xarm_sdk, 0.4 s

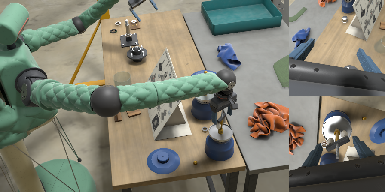R 739 -778 226, 0 0 -100, -100 -5 0, 78. L 837 29 351, 19 -72 -66, -95 3 -31, 110. Camera -63 -1667 1388, 33 68 -65, 86 -50 -8
right.set_servo_cartesian([739.0, -777.5, 225.7, -179.9, 0.3, -87.1])
right.set_gripper_position(602)
left.set_servo_cartesian([837.4, 29.2, 350.8, -155.2, -43.0, -109.4])
left.set_gripper_position(850)

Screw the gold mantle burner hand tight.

right.set_servo_cartesian([738.3, -777.8, 224.6, -180.0, 0.5, -37.6])
left.set_servo_cartesian([837.5, 29.3, 350.9, -155.1, -43.0, -109.4])
